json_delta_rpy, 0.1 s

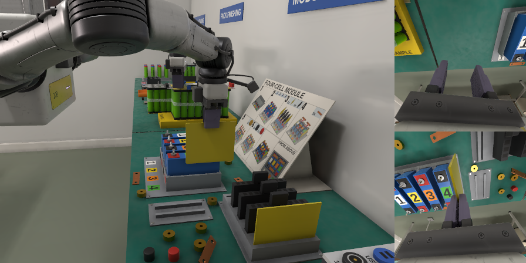R 508 -224 957, 0 0 -100, 5 -100 0, 2. L 460 200 989, 0 0 -100, -20 -98 0, 46. Base. Camera 367 -904 1164, 15 94 -32, 99 -15 2

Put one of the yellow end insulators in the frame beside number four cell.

{"right": {"position": {"x": -9.3, "y": 7.0, "z": 2.8}, "grip": 0.00}}
